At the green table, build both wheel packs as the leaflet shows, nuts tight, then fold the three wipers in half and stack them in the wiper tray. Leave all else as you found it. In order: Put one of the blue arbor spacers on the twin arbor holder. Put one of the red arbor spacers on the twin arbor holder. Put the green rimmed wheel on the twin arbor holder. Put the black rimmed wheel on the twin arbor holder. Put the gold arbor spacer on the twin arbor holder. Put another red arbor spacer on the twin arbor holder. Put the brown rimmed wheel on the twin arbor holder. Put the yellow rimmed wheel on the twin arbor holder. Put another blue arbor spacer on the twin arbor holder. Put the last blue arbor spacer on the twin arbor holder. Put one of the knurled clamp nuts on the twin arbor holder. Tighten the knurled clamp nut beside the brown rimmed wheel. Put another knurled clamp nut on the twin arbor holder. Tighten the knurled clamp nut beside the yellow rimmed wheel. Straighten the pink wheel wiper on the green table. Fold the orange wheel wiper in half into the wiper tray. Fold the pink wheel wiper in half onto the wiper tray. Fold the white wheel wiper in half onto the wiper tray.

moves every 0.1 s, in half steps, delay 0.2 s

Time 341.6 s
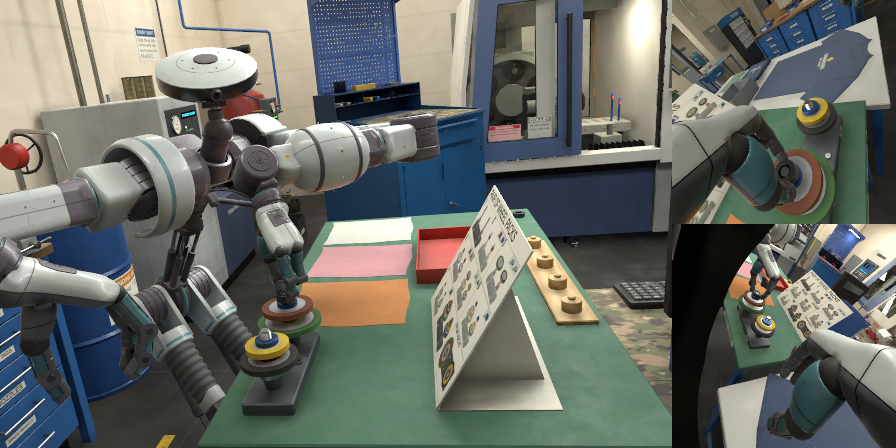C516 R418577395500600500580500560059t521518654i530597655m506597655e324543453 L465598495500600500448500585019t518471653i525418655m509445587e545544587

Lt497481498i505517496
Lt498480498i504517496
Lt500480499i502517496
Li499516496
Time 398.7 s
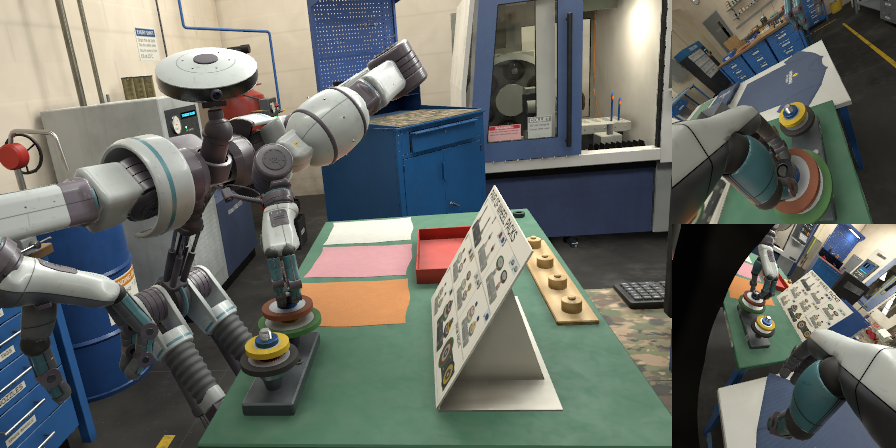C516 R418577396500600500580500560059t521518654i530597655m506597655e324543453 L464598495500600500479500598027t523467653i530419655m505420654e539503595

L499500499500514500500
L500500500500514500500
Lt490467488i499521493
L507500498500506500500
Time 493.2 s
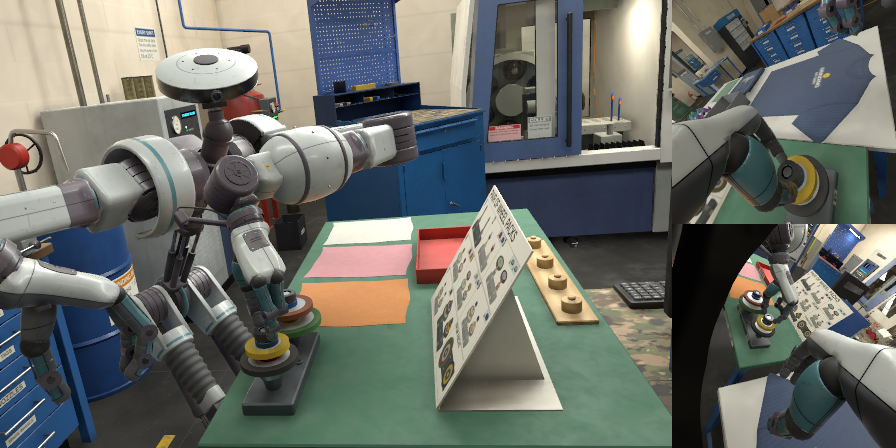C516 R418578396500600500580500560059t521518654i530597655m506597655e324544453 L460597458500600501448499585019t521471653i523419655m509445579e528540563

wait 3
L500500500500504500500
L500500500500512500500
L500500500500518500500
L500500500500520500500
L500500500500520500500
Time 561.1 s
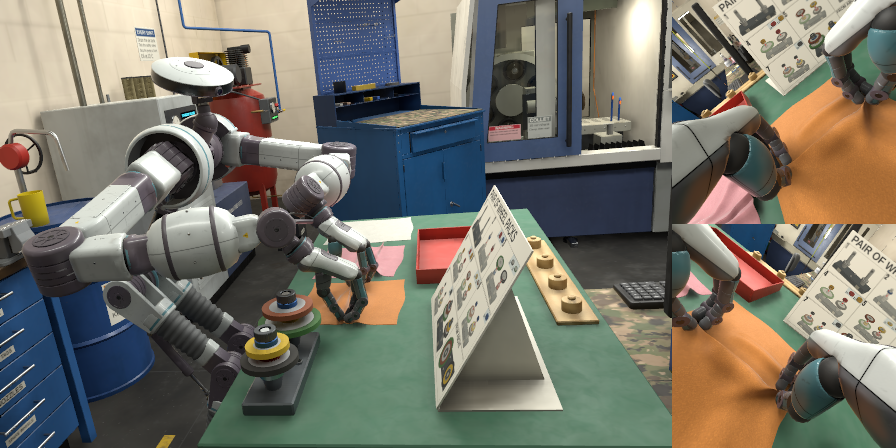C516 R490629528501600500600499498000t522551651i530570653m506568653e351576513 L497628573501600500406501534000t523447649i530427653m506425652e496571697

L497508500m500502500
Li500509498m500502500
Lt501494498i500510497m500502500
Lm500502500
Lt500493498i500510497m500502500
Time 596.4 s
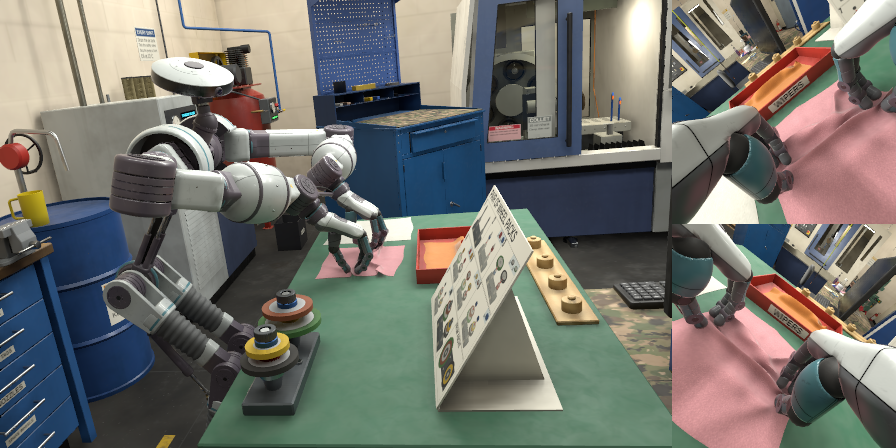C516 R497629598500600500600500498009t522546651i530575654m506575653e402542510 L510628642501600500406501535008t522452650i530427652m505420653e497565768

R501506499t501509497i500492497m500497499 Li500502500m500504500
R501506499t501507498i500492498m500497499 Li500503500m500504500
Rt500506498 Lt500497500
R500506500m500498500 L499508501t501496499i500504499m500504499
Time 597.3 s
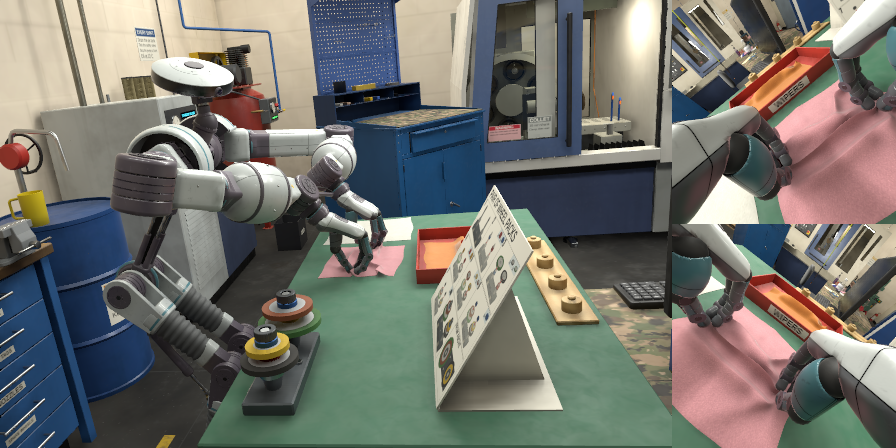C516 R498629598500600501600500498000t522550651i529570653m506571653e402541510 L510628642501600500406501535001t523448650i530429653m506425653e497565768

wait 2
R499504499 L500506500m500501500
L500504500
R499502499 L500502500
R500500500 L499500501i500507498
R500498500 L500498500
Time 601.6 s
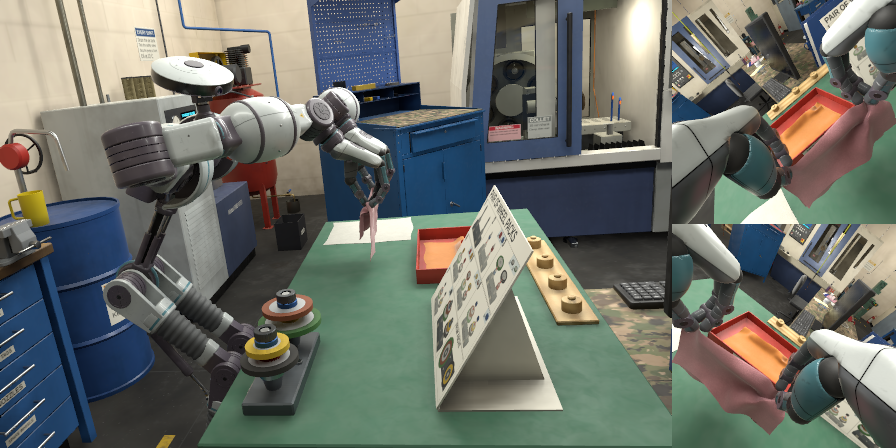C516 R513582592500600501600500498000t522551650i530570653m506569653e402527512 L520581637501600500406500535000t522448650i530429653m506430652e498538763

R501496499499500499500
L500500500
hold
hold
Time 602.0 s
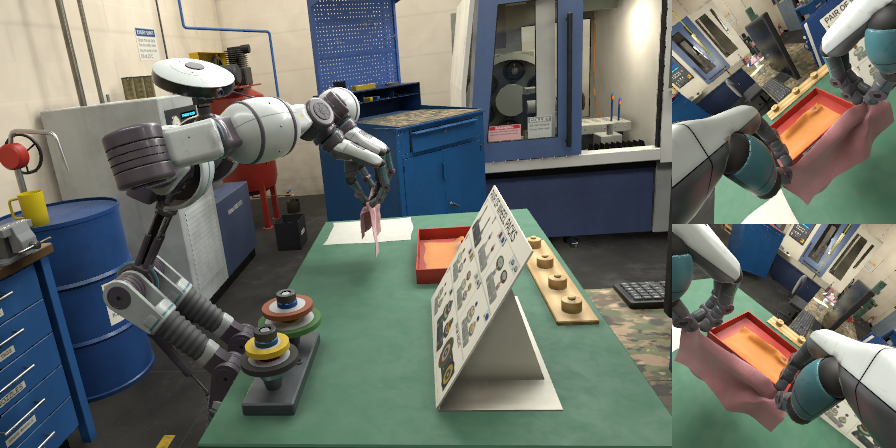C516 R513582592500600500600500498000t522551650i530570653m506569653e402528512 L520581637500600500406500535000t522448650i530429653m506430652e498538763

hold
hold
hold
hold
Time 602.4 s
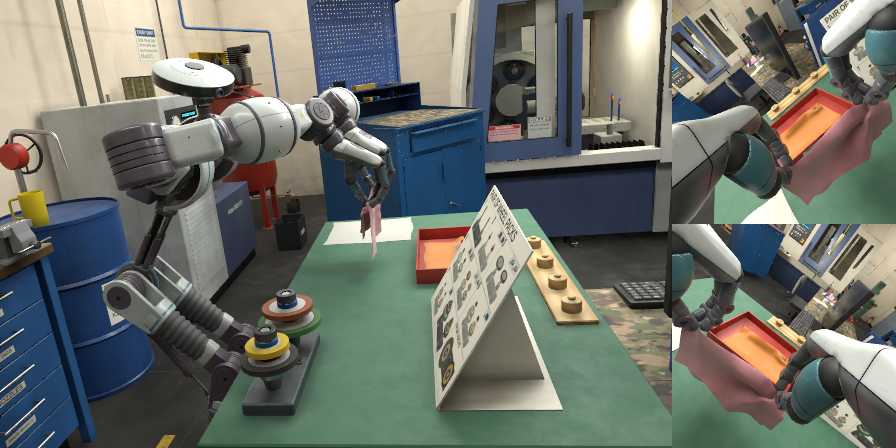C516 R513582592500600500600500498000t522551650i530570653m506569653e402528512 L520581637500600500406500535000t522448650i530429653m506430652e498538763

hold
hold
hold
hold
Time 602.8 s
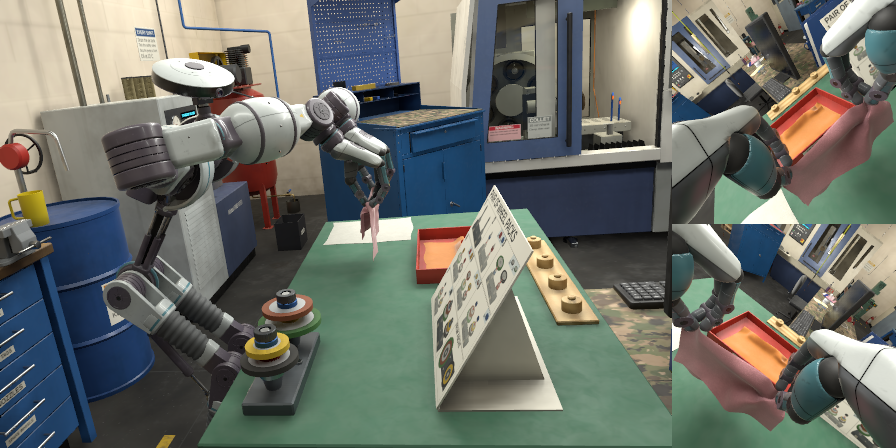C516 R513582592500600500600500498000t522551650i530570653m506569653e402528512 L520581637500600500406500535000t522448650i530429653m506430652e498538763

hold
hold
hold
hold
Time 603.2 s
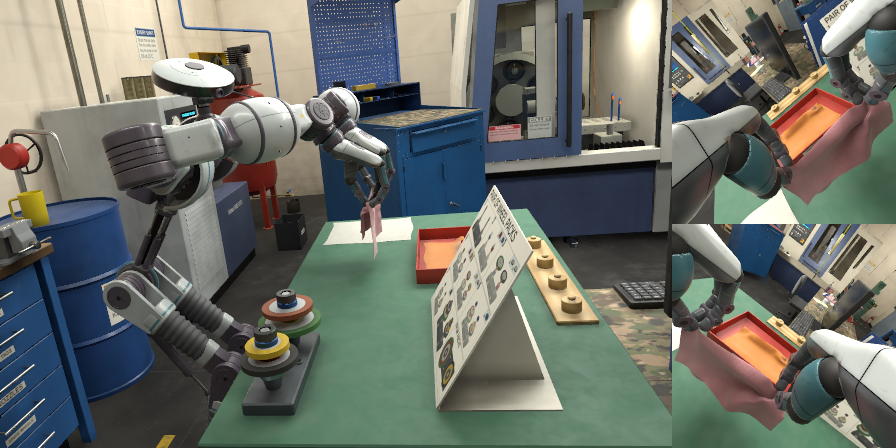C516 R513582592500600500600500498000t522551650i530570653m506569653e402528512 L520581637500600500406500535000t522448650i530429653m506430652e498538763

hold
hold
hold
hold
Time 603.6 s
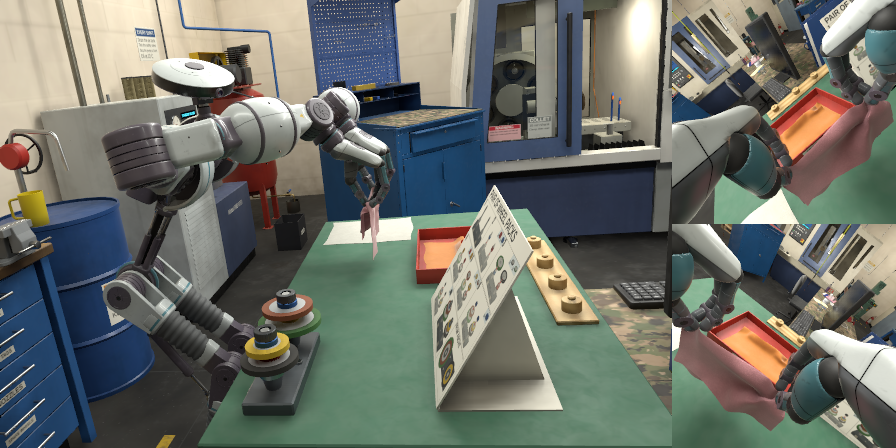C516 R513582592500600500600500498000t522551650i530570653m506569653e402528512 L520581637500600500406500535000t522448650i530429653m506430652e498538763

hold
hold
hold
R506500500 L506500500
R513498498 L513500498
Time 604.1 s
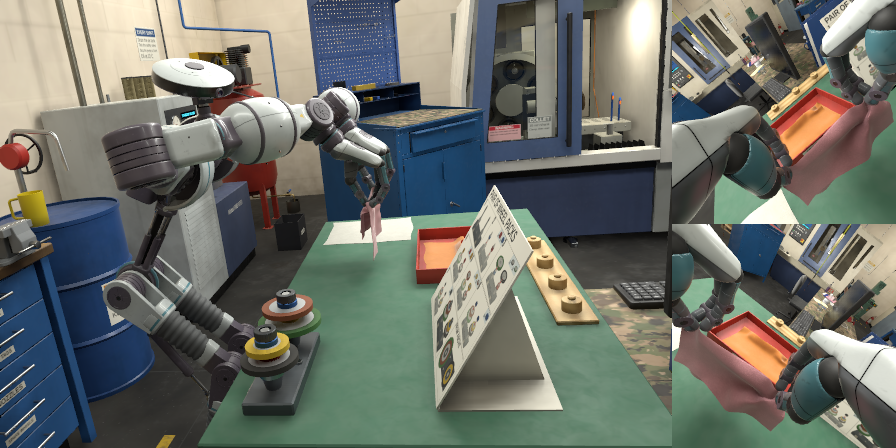C516 R513582592500600500600500498000t522551650i530570653m506569653e402528512 L520581637500600500406500535000t522448650i530429653m506430652e498538763

R522498496 L521498497
R531498495 L530498497
R537498495 L537498495
R539498495 L539498495e501498493
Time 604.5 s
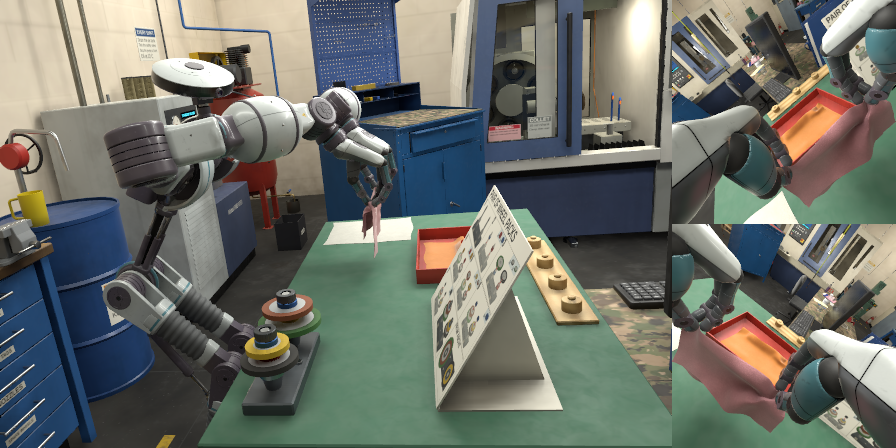C516 R515582591500600500600500498000t522551650i530570653m506569653e403527513 L522581637500600500406500535000t522448650i530429653m506430652e499538763

R541496493 L542496495e500494497
R542496492 L542496495
R542498492e526492510 L542498495
R542498492 L542498495
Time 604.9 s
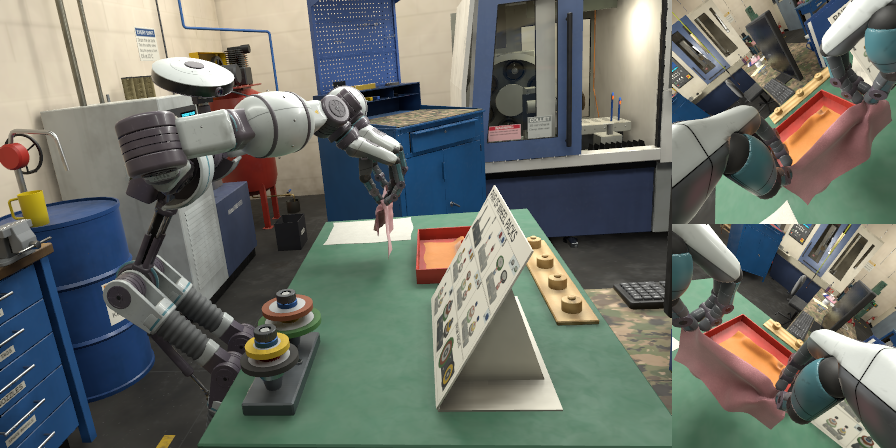C516 R523581590500600500600500498000t522551650i530570653m506569653e409522515 L530580636500600500406500535000t522448650i530429653m506430652e499538761

R542496492 L542496495
R541494493 L542496495
R541498493 L542500495e502498489
R541502493 L542502495
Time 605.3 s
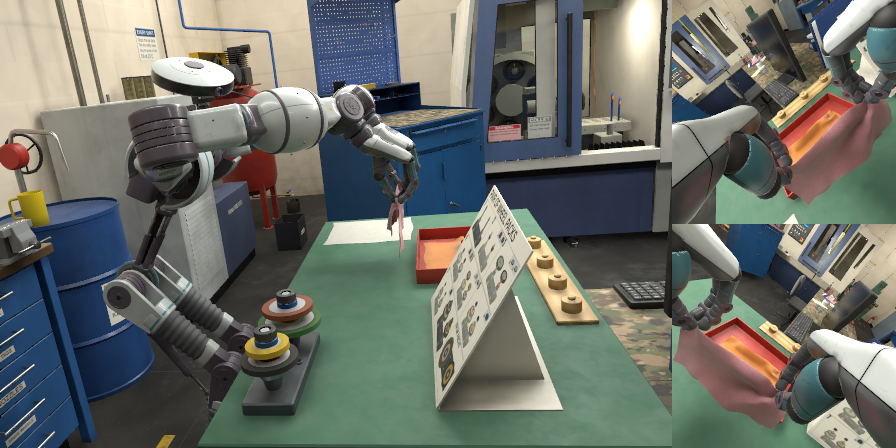C516 R532580589500600500600500498000t522551650i530570653m506569653e415520518 L539579635500600500406500535000t522448650i530429653m506430652e499539759

R542506492 L541504493
R539508492 L539508495
R535514494 L534514495
R525520496 L527522497
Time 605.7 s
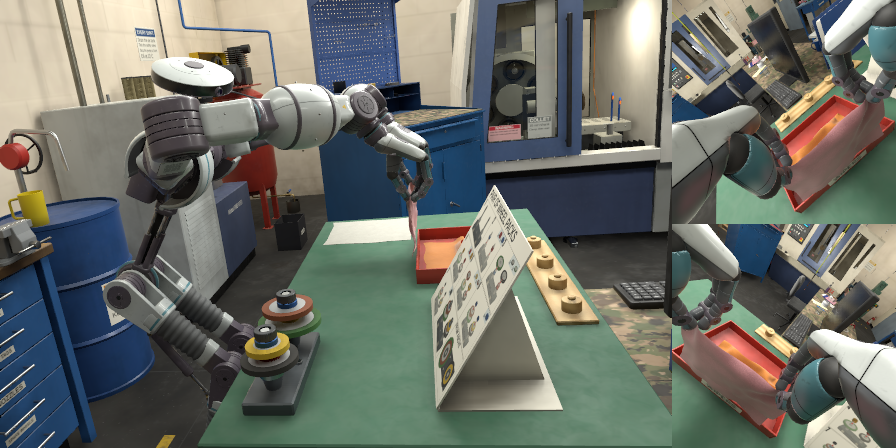C516 R540581587500600500600500498000t522551650i530569653m506568652e420518521 L548580634500600500406500535000t522448650i530429653m506430652e500539757

R515526498 L515526498
R507528498 L508528500
R504524498 L503524500e500510503
R503518500 L503520500e500504500
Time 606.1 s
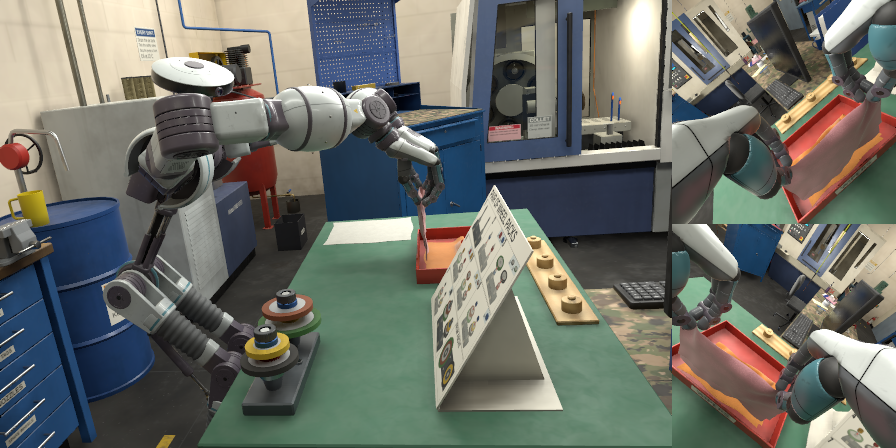C516 R546585586500600500600500498000t522551650i530569653m506568652e425517523 L554584633500600500406500535000t522448650i530429653m506430652e501542755

R506514500e506508500 L506514500
R508514500e510514501 L508514500
R514518496e511512502 L513518498
R520518496e512500505 L518516495
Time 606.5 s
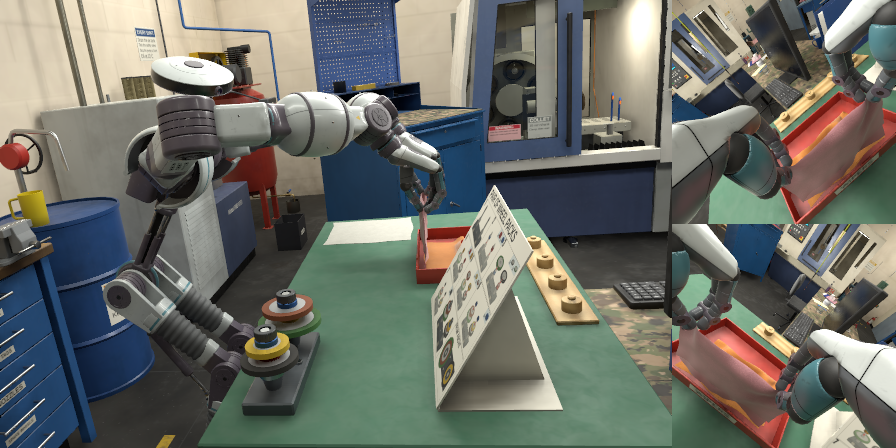C516 R547589586500600500600500498000t522551650i530569653m506568652e426519523 L555588633500600500406500535000t522448650i530429653m506430652e501544755

R520520496e515498508 L520518496
R518518498e516506506 L518518498
R518518498e516506506 L517520499
R515518498 L517520499
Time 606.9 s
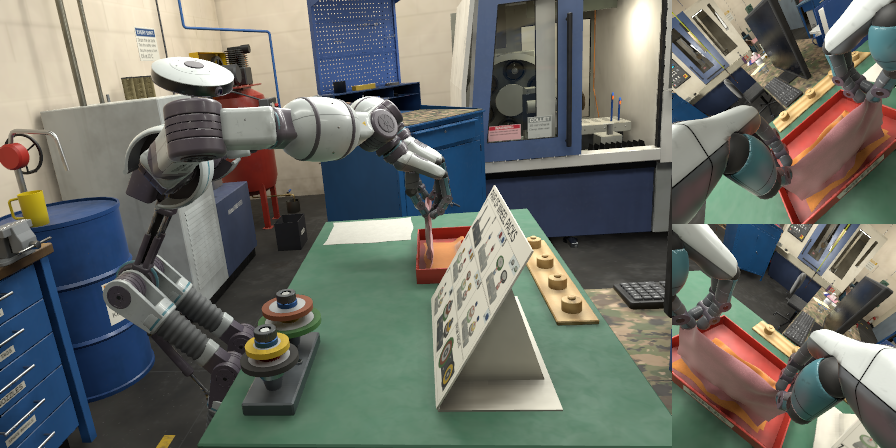C516 R551593585500600500600500498000t522551650i530569653m506568652e429520524 L558592632500600500406500535000t522448650i530429653m506430652e501546754

R511518499 L513520498
R506516500 L507516498
R500512500 L499512501
R492508500 L493508502
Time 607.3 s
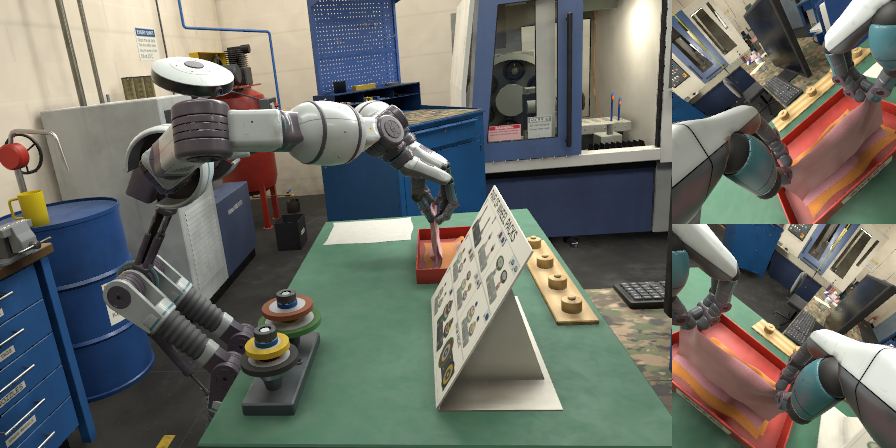C516 R554596585500600500600500498000t522551650i530569653m506568652e431521525 L561596632500600500406500535000t522448650i530429653m506430652e501549752

R487504502 L487504502
R486502501 L486500501
R489500501 L487500502
R490500502 L490500502
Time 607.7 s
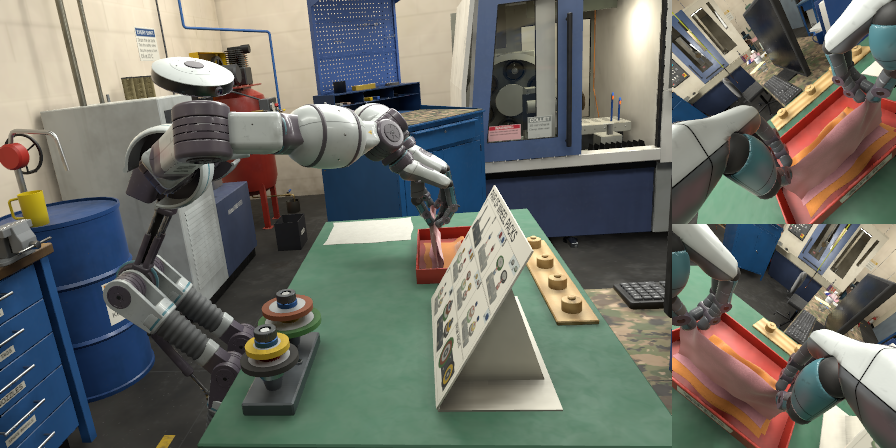C516 R553598585500600500600500498000t522551650i530569653m506568652e431521525 L560598632500600500406500535000t522448650i530429653m506430652e501550753

R494500500
hold
R500500500
hold
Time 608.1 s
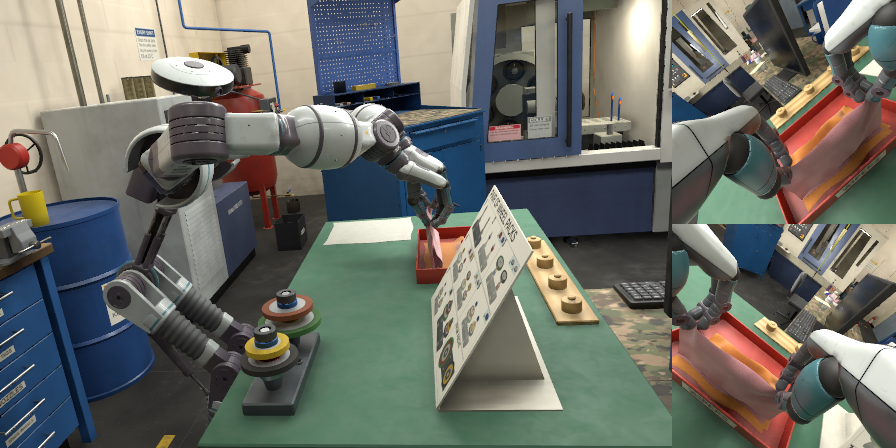C516 R551598586500600500600500498000t522551650i530569653m506568652e429522524 L558598632501600500406501535000t522448650i530429653m506430652e501550754

hold
hold
hold
hold
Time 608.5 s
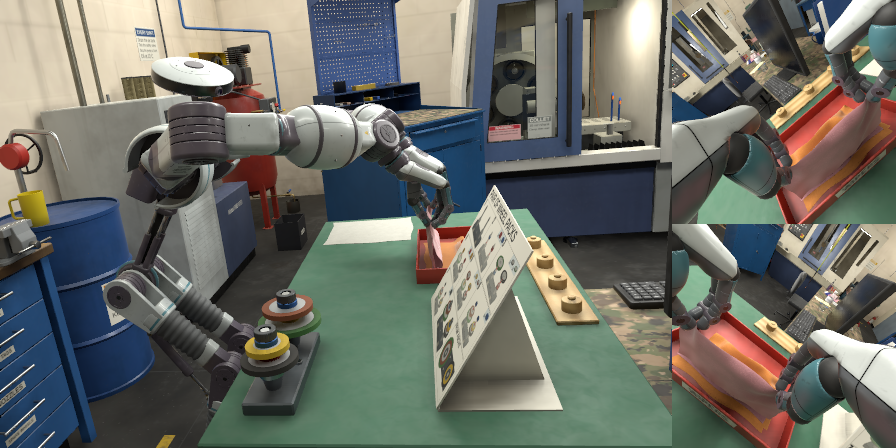C516 R551598585500600500600500498000t522551650i530569653m506568652e430521524 L558598632500600500406500535000t522448650i530429653m506430652e501550754

hold
hold
hold
hold
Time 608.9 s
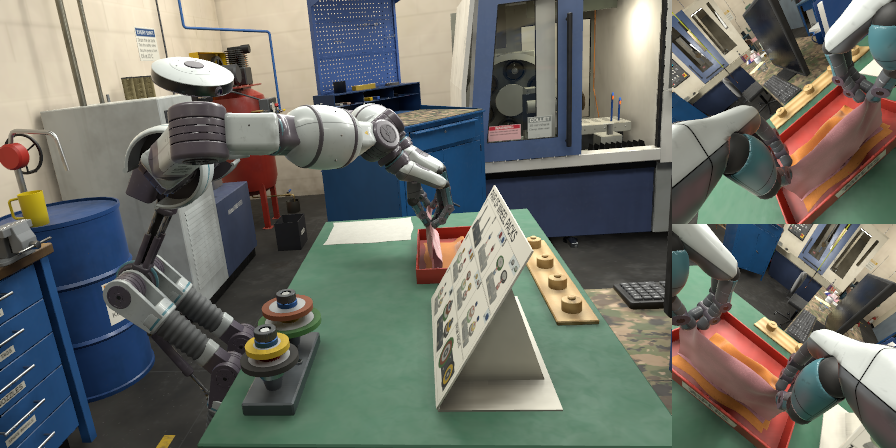C516 R551598586500600500600500498000t522551650i530569653m506568652e430521524 L558598632500600500406500535000t522448650i530429653m506430652e501550754

R497504500 L497504500
R497508500 L497508500
R500514500 L499514501e499500504
R503516500 L503518500
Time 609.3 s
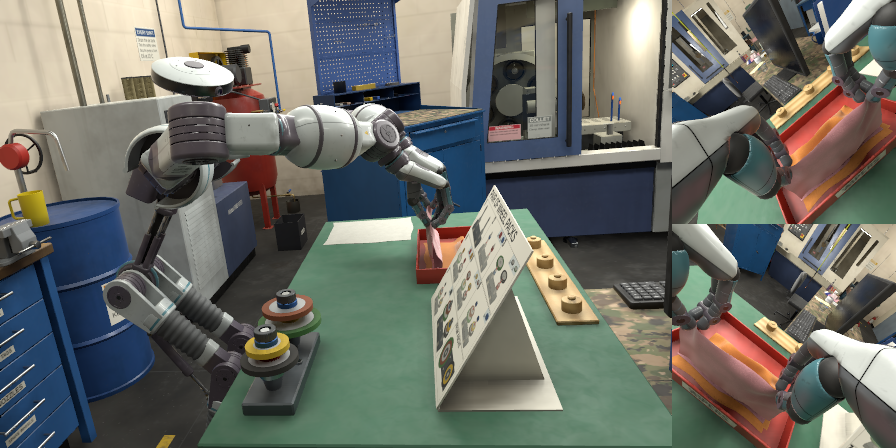C516 R551599586500600500600500498000t522551650i530569653m506568652e429522524 L558598632500600500406500535000t522448650i530429653m506430652e501550754

R507520498 L507520498
R513522498 L513522498
R518520498 L518520498
R521518497 L521518497
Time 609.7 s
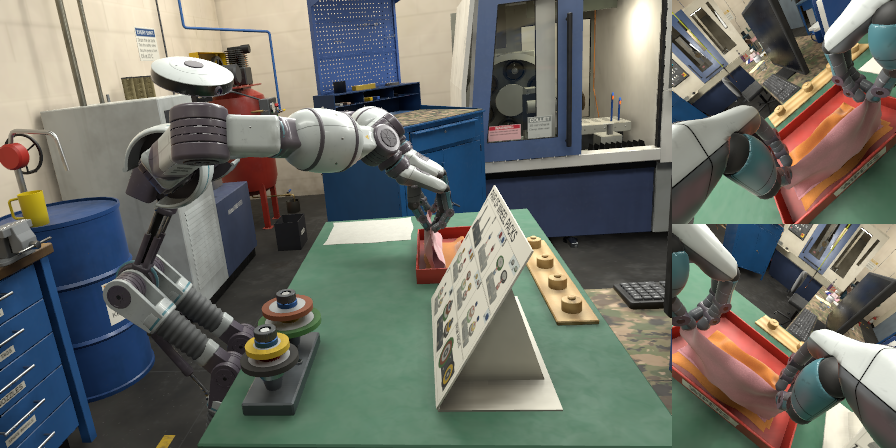C516 R551602585500600500600500498000t522551650i530569653m506568652e430522524 L558601632500600500406500535000t522448650i530429653m506430652e501551754

R521516497 L522516496
R521516497 L522514496
R522514496 L523516499
R522516496e517512507 L521516497
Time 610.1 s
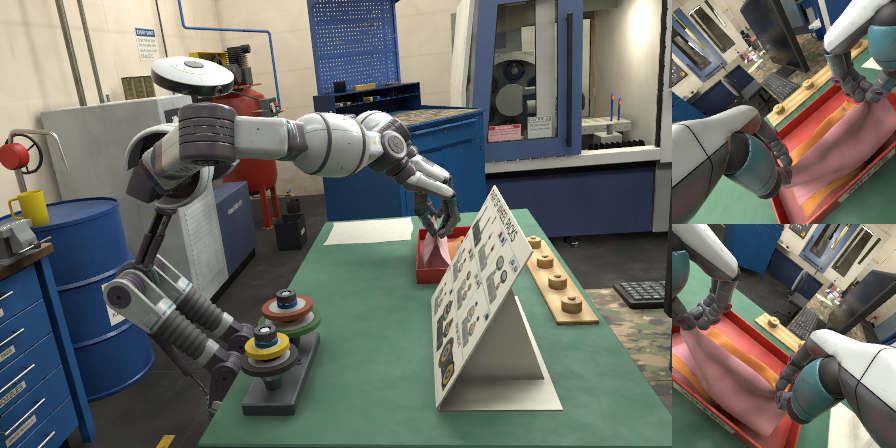C516 R555606585500600500600500498000t522551650i530569653m506568652e434523526 L562605632500600500406500535000t522448650i530429653m506430652e501553752

R522514496 L522516496e502504489
R522516496 L522516496
R524514497 L524514497
R521518497 L521518497
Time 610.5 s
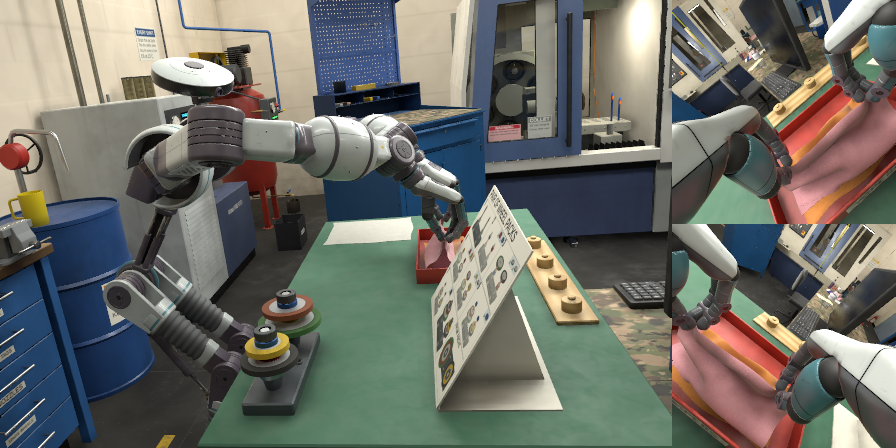C516 R560609584500600500600500498000t522551650i530569653m506568652e438525528 L567609631500600500406500535000t522448650i530429653m506430652e502555750

R522516496 L522516496
R522516496 L522514496
R522516496 L521514497
R522516496 L521516497
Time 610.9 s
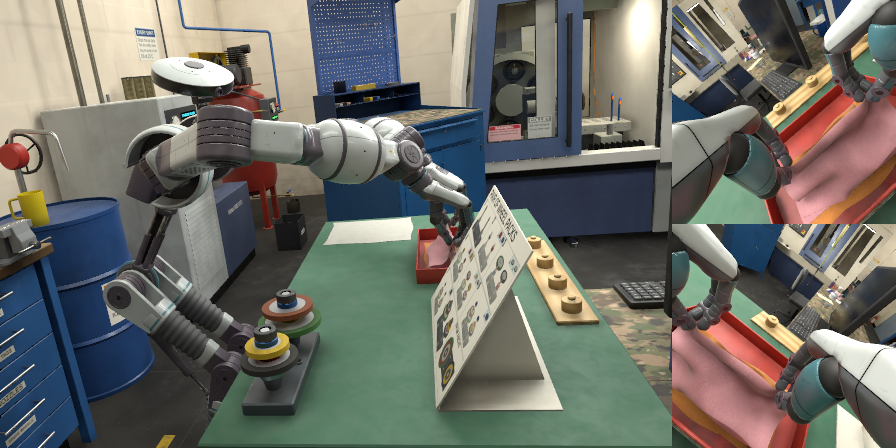C516 R564612583500600500600500498000t522551650i530569653m506568652e442525530 L572612630500600500406500535000t522448650i530429653m506430652e502557747

R521516497 L522518496
R521516497 L522516496
R522516496 L523516499e501502487
R522514496 L521516497
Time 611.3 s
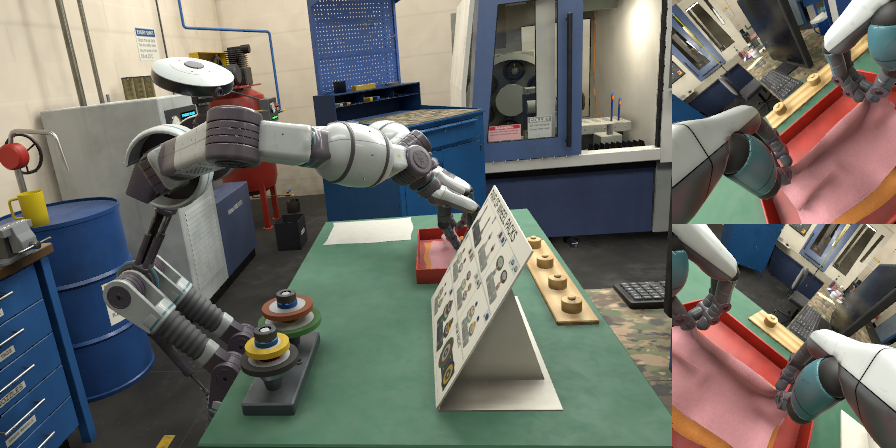C516 R569616583500600500600500498000t522551650i530569653m506568652e446526532 L576615629500600500406500535000t522448650i530429653m506430652e502559744

R520514499 L520514496
R517514499 L517512496
R514510496 L513508498
R510506498 L508506500
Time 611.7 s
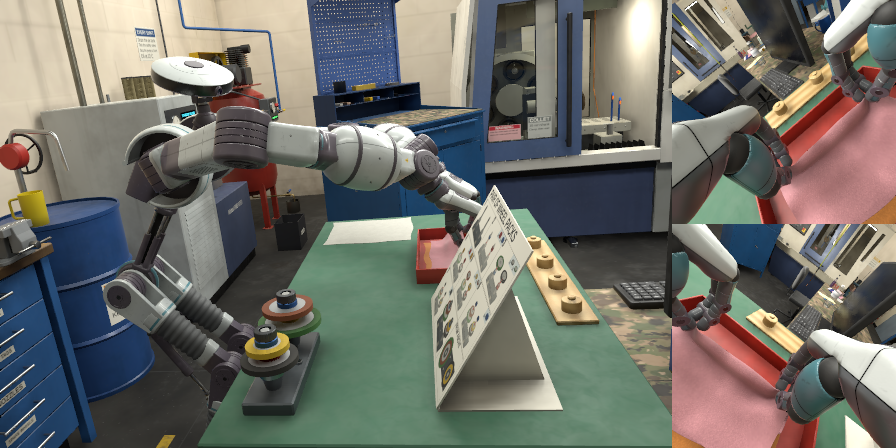C516 R573619582500600500600500498000t522551650i530569653m506568652e449528535 L581618629500600500406500535000t522448650i530429653m506430652e502560742

L506504500
hold
hold
hold
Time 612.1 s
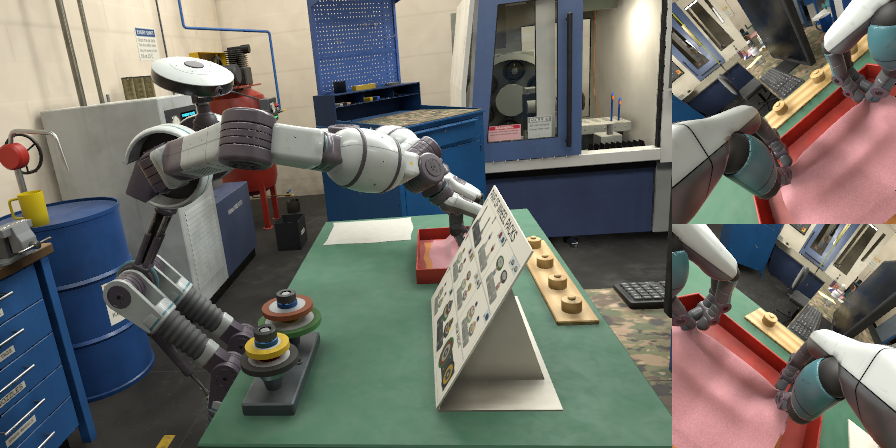C516 R576621582500600500600500498000t522551650i530569653m506568652e451528536 L583620629500600500406500535000t522448650i530429653m506430652e502561740

R499496499 L497496500
R496492499 L494492500
R492486500 L492486500
R489482503 L489482503
R487476502e485498490 L486476504
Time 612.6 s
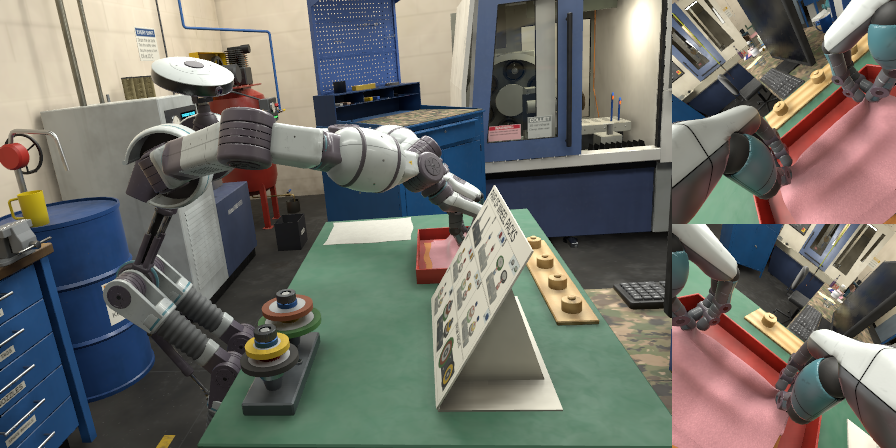C516 R575620582500600500600500498000t522551650i530569653m506568652e450528536 L583619629500600500406500535000t522448650i530429653m506430652e502561741

R485474502 L486474504
R483476501 L485474502
R485474502 L483474501e500480508
R483476504 L482478502e500480508
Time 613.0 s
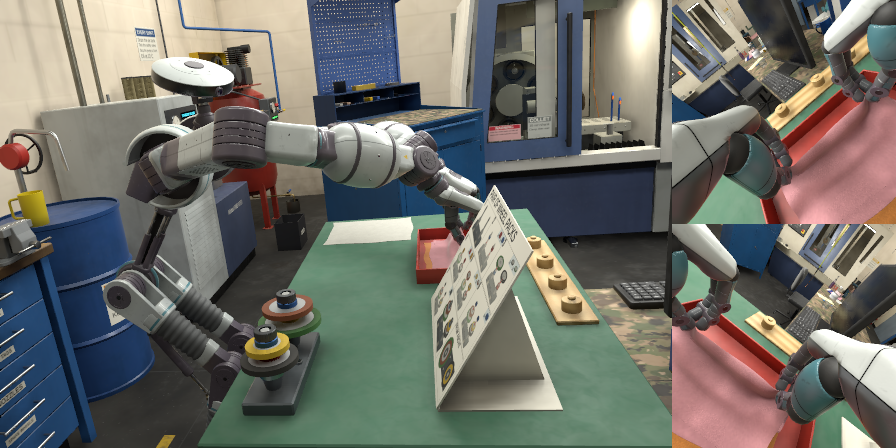C516 R573615582500600500600500498000t522551650i530569653m506568652e448527534 L580615629501600500406501535000t522448650i530429653m506430652e502559743

R480476504 L482478502
R479480503 L480478504
R479480503 L479478503
R478480504 L478482504
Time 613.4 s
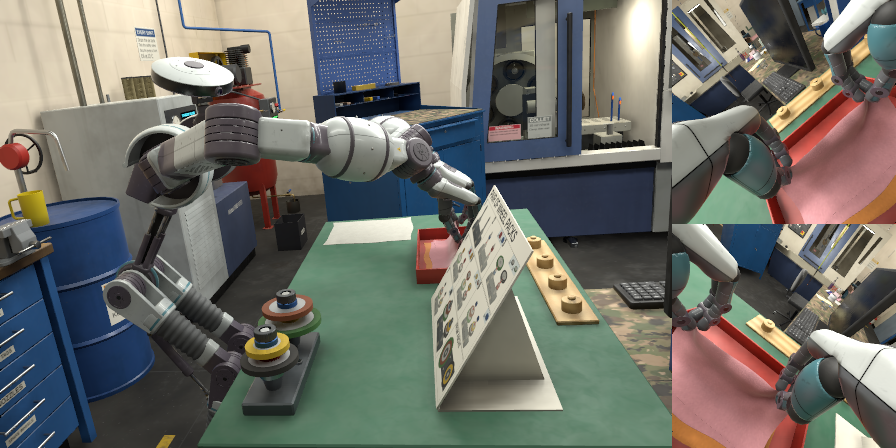C516 R569610583500600500600500498000t522551650i530569653m506568652e444525532 L576610630501600500406501535000t522448650i530429653m506430652e502556745

R476482503 L476482503
R476482503501500501500 L476482503
R476482503 L478480504
R476482503 L476482506
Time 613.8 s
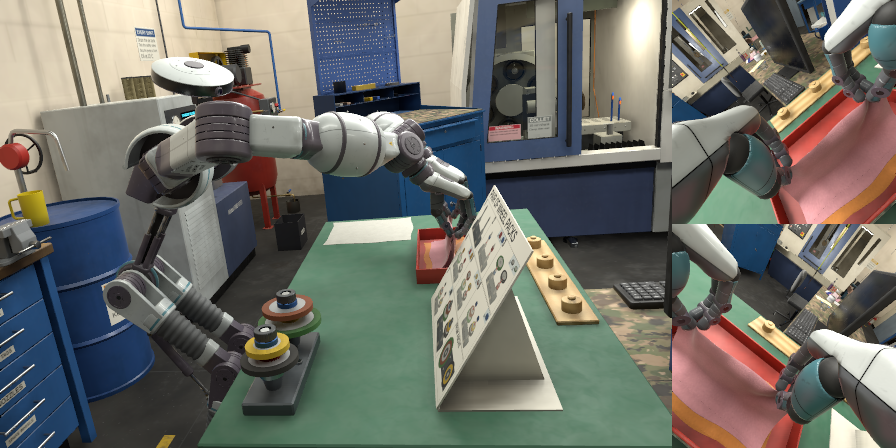C516 R564606584500600500600500498000t522551650i530569653m506568652e440523530 L572605630501600500406501535000t522448650i530429653m506430652e502554748

R476484503 L476482506
R475484504 L475484501e498484511
R475486504 L476484503
R475486504 L473486503
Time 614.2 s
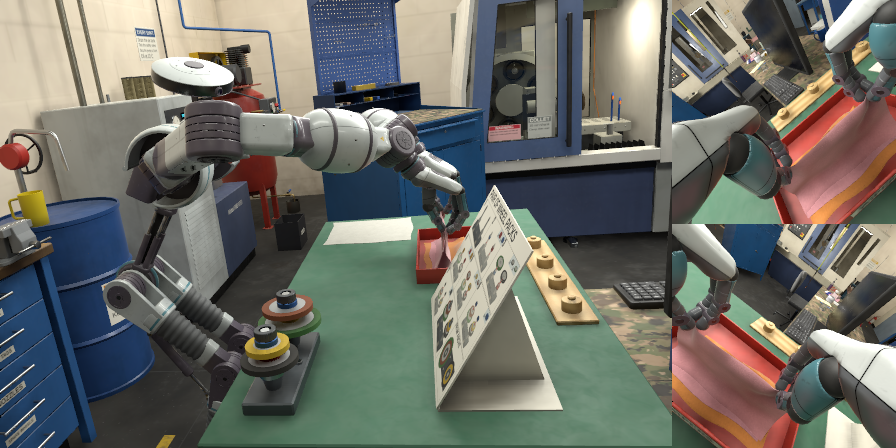C516 R559602584500600500600500498000t522551650i530569653m506568652e436522527 L566602631501600500406501535000t522448650i530429653m506430652e502552750

R473486503 L473488506
R473486506e477502487 L472488504
R473488506e481508488 L475488504
R475492504e482506490 L476492503
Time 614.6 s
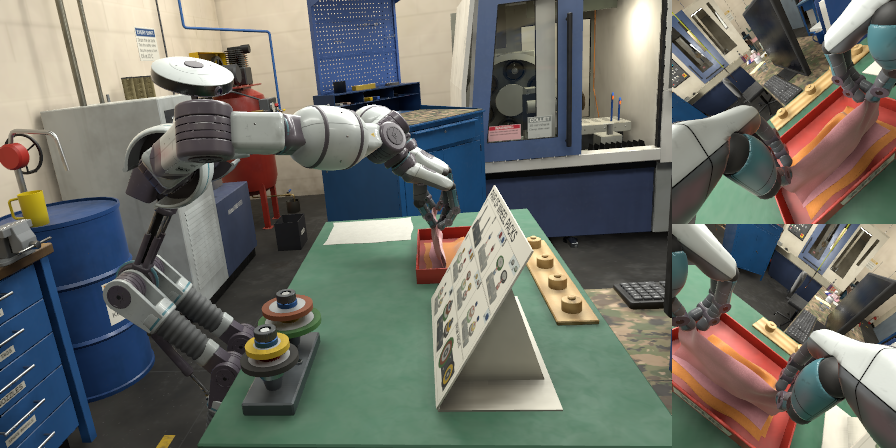C516 R554600585500600500600500498000t522551650i530569653m506568652e432521525 L561599632501600500406501535000t522448650i530429653m506430652e501550753

R479494503 L479494503
R485498502 L482498502
R489500501 L487500502
hold
